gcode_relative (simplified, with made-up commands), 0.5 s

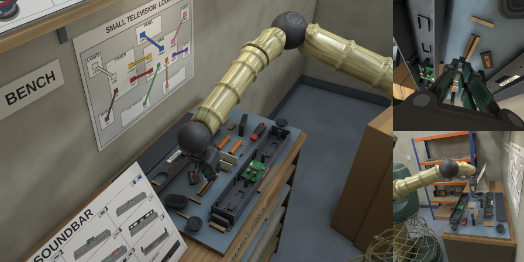R 736 -69 96, -16 -42 -89, 93 -37 0, 12. Base. Camera 631 727 897, 15 -77 -62, -98 -18 -1

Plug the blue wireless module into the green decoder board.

G91 G1 X-86.3 Y-66.6 Z28.8 A-0.2 B0.0 C0.3 S6.6
